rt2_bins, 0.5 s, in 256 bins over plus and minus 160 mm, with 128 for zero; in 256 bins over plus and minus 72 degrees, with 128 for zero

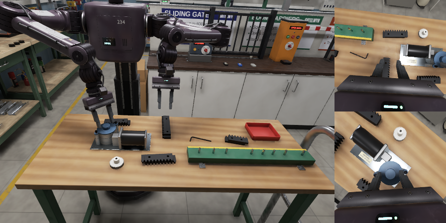R 476 1 94, 23 21 -95, 69 -72 0, 50. L 449 251 167, 38 0 -93, 0 -100 1, 35. Base. Camera 1147 228 587, -84 4 -54, 2 100 5

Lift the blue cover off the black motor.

0 128 127 120 128 128 128 140 128 128 128 128 128 128 175 128 128 128
